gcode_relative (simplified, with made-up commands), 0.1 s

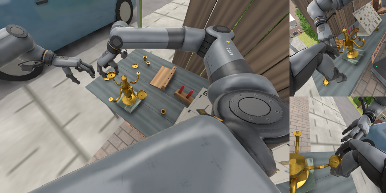R 543 0 193, -1 -2 -100, 18 98 -2, 44, tips 17 14 124, 26 75 124, 6 74 125, -14 43 56. L 552 131 205, -25 -19 -95, -1 98 -19, 67, tips 17 -5 124, 27 -88 125, 6 -88 125, -13 -40 66. Base. Head -23 59. Camera 112 -26 594, 47 -20 -86, -39 -92 0

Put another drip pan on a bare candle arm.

T1 G91 G1 X0.0 Y0.0 Z0.0 A0.0 B0.0 C0.0 S29.8
T1 M100 (thumb) 1.0 -6.0 0.0
T1 M100 (index) 0.0 2.0 0.0
T1 M100 (middle) 0.0 2.0 0.0
